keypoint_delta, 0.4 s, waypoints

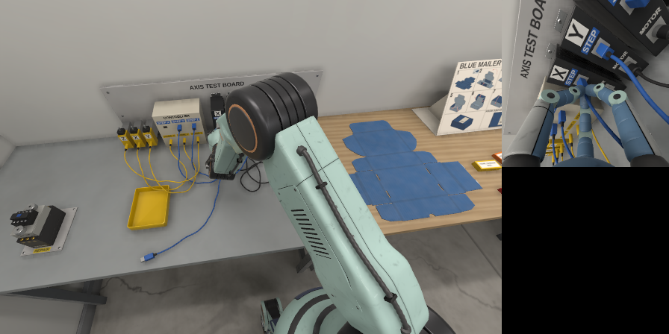R -121 572 605, -14 27 95, 3 96 -27, 1, tips 0 -8 145, 7 4 147, -8 5 146. Base. Head -8 54. Camera 1542, 0 81 59, 100 0 0

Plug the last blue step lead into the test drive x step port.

R499499513499477507500523494t500520487i473484477m528483477 B500500500
